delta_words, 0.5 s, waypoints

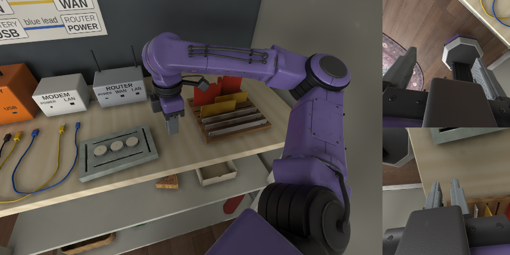R -56 378 367, -1 100 -1, -37 0 93, 18. L -529 222 63, 0 100 0, 74 0 67, 94. Base. Head -42 46. Camera 486, 0 72 70, 100 0 0

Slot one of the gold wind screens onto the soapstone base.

R right 146 down 3 away 140 cw 3 tipright 1 L right 0 B500500500
